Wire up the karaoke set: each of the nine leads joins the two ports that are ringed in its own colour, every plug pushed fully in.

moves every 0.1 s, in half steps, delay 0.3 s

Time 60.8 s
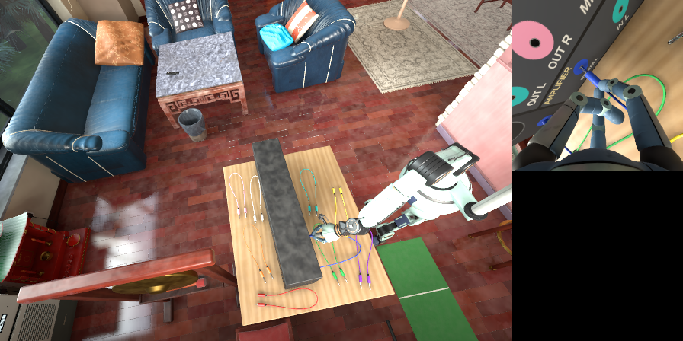C559 R545796329436577506575560528017t500528603i507508646m494509646e638691358

R467498492
R467502492
R478502496
hold
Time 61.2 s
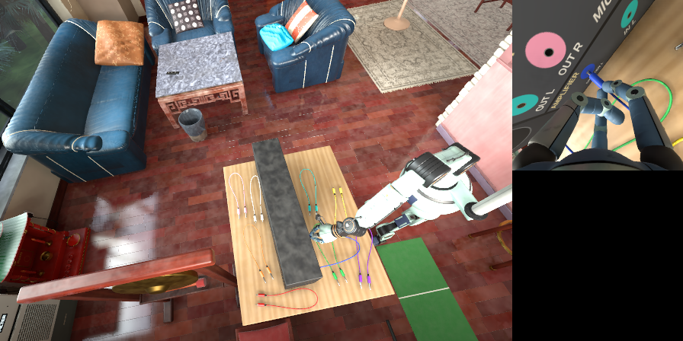C559 R541795327437577506575559529022t500528602i508512647m493512647e637694358

hold
hold
Rt500500501i500499500m498501500
Rm496502500
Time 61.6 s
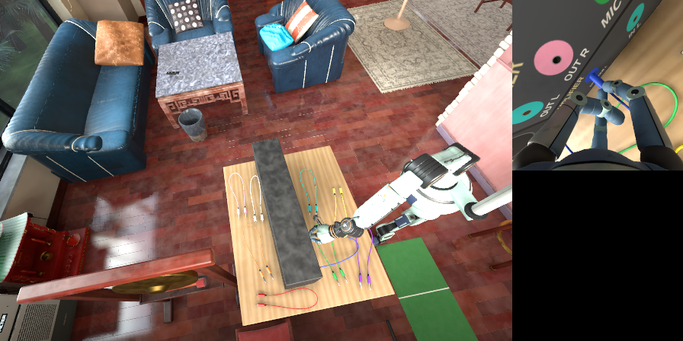C559 R539795327437578506576559529023t500528602i508513647m493513647e637694358

Rt500500499i500499500m495502500
Rt500500499i499496499m496499500
Ri498493499m498496500
Rt500500501i497490498m501494500
